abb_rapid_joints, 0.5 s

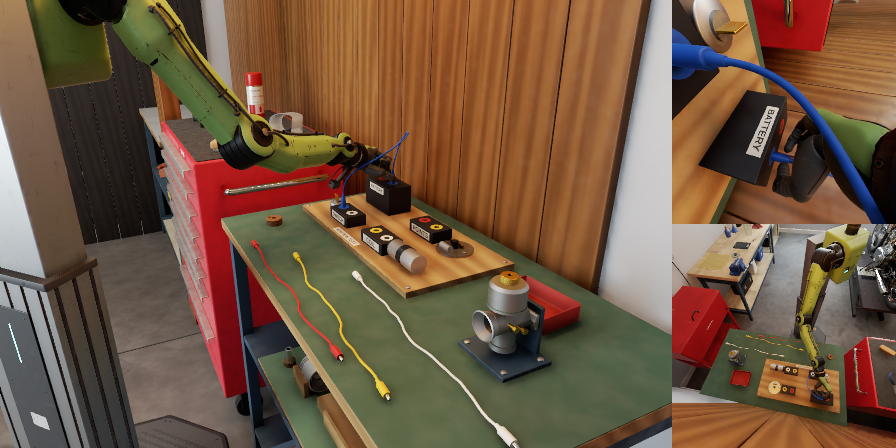R joints 15 28 63 -15 -42, 611 -490 107, 42 -76 -50, 88 48 0, 9, tips 17 30 106, 18 64 108, 7 44 69, -10 40 63. Torso joints 881. Base. Camera -656 -901 518, 84 39 -38, 41 -91 -3
MoveAbsJ [14.8,27.6,62.7,-15.4,-41.6], vmax, fine, tool0;
g_MoveTo 8.8;
Set_thumb [16.6,30.4,105.9];
Set_index [17.6,64.1,108.1];
Set_middle [6.5,44.4,68.8];
Set_ring [-10.1,40.0,62.7];
Set_torso [881.1];
Set_base [0.0,0.0,0.0];

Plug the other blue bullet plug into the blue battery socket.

MoveAbsJ [4.6,30.6,88.1,-31.7,-29.6], vmax, fine, tool0;
g_MoveTo 10.9;
Set_thumb [17.6,28.8,105.8];
Set_index [17.6,65.0,107.3];
Set_middle [6.5,43.4,73.8];
Set_ring [-10.1,40.4,65.9];
